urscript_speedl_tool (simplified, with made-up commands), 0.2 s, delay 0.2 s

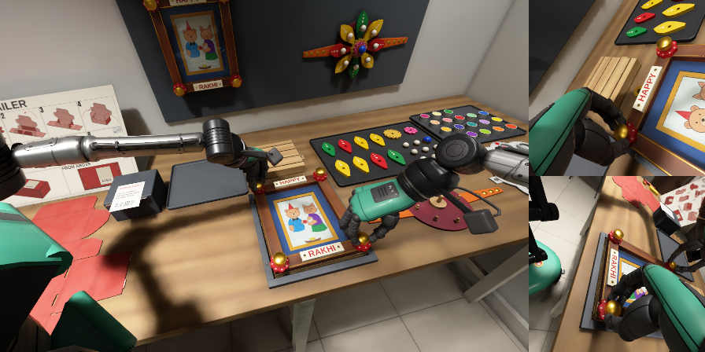R 172 419 260, 1 100 -1, -100 1 8, 17, tips 15 29 124, 24 61 125, 6 62 125, -10 40 58, -21 41 52. L -49 419 435, -1 100 0, -37 -1 -93, 18, tips 15 -28 124, 24 -61 126, 6 -61 125, -10 -41 58, -21 -40 53. Base. Head 30 35. Camera 479, -5 67 74, 100 7 0

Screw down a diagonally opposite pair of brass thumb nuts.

right: speedl(in_tool([-0.002, 0.000, 0.000, 0.00, -0.01, 1.30]), a=5)
right: rq_move(250)
right: set_thumb([0.000, 0.000, 0.000])
right: set_index([0.000, 0.000, 0.000])
right: set_middle([0.002, -0.005, -0.005])
right: set_ring([-0.005, 0.003, -0.004])
right: set_little([0.000, 0.000, 0.000])
left: speedl(in_tool([-0.002, 0.001, 0.000, 0.02, -0.01, 1.30]), a=5)
left: rq_move(249)
left: set_thumb([0.000, 0.000, 0.000])
left: set_index([0.000, 0.000, 0.000])
left: set_middle([0.000, 0.000, 0.000])
left: set_ring([0.000, -0.005, -0.005])
left: set_little([-0.002, -0.005, -0.004])
set_base([0.000, 0.000, 0.00])
set_head([0.00, 0.00])
